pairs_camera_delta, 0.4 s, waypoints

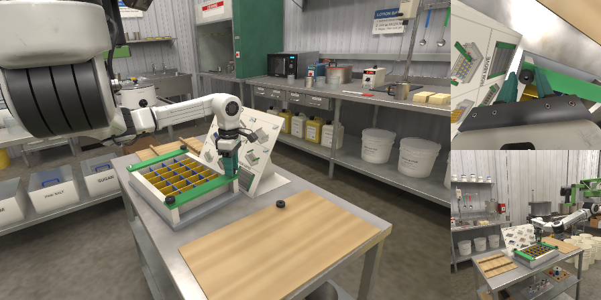R 22 68 898, 7 92 39, -37 39 -84, 38. Base. Camera 526, -7 -92 -39

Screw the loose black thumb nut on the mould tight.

position x=+0 y=+0 z=+0 rotation rx=-0.5 ry=-5.6 rz=-2.3 grip=-38 | base forward=+0 left=+0 turn_left=+0.0
